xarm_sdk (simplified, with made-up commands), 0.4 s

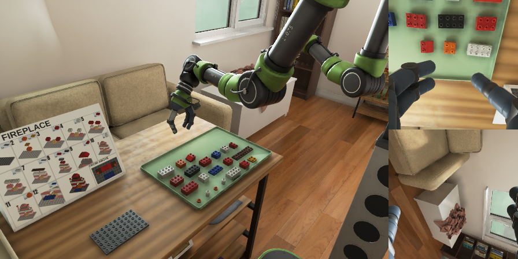R 540 -412 339, 83 -23 -50, 51 -5 86, 126, tips 0 -75 146, 12 74 147, -12 74 147. L 563 157 198, -1 0 -100, 1 100 0, 43, tips 0 31 146, 12 -29 147, -12 -29 147. Base. Camera -138 845 751, 59 -64 -50, -72 -69 4
right.set_servo_cartesian([540.0, -412.0, 339.3, 120.4, 4.4, 77.4])
right.set_gripper_position(850)
right.move_thumb(0.0, -74.9, 145.6)
right.move_index(11.5, 73.7, 146.7)
right.move_middle(-11.5, 73.7, 146.7)
left.set_servo_cartesian([562.9, 156.5, 198.4, 180.0, -0.3, 179.4])
left.set_gripper_position(290)
left.move_thumb(0.0, 30.7, 145.6)
left.move_index(11.5, -29.4, 146.6)
left.move_middle(-11.5, -29.4, 146.6)
base.move(0.0, 0.0, 0.0)

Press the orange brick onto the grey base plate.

right.set_servo_cartesian([538.2, -411.0, 340.7, 120.2, 4.5, 77.4])
right.move_thumb(0.0, -74.8, 145.6)
right.move_index(11.5, 73.6, 146.8)
right.move_middle(-11.5, 73.6, 146.8)
left.set_servo_cartesian([561.4, 157.5, 199.1, 180.1, -0.3, 179.4])
left.set_gripper_position(293)
left.move_thumb(0.0, 31.0, 145.6)
left.move_index(11.5, -29.8, 146.7)
left.move_middle(-11.5, -29.8, 146.7)
base.move(10.7, -13.6, 0.1)
